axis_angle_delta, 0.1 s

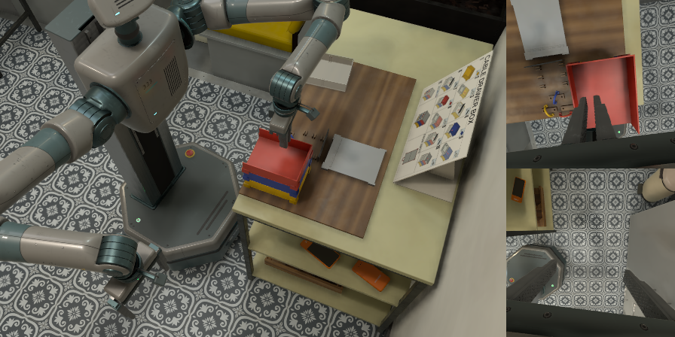R 442 -510 261, 0 0 -100, 0 -100 0, 128. L 502 74 199, 1 0 -100, 15 -99 0, 13. Base. Camera 881 -627 1439, -29 40 -87, 85 52 -4

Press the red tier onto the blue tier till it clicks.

right position: 0.0 0.0 0.0; rotation: 0.49 0.87 0.04 0.1
left position: -0.8 -3.0 -3.2; gripper: 0.9
base: 0.0 0.0 0.0
